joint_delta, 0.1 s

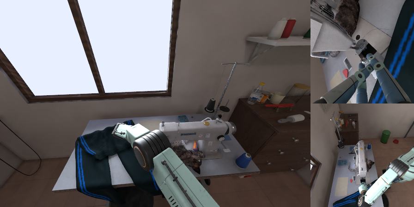R joints -34 65 54 -42 87 -47, 518 189 59, -1 -74 -68, -12 67 -73, 30, tips 0 26 137, 15 13 156, -20 10 157. Torso joints 249. Base. Camera 61 203 754, 80 -6 -59, -8 -100 0

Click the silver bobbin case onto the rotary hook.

R512500516500494507497t500501500i498499499m503499499
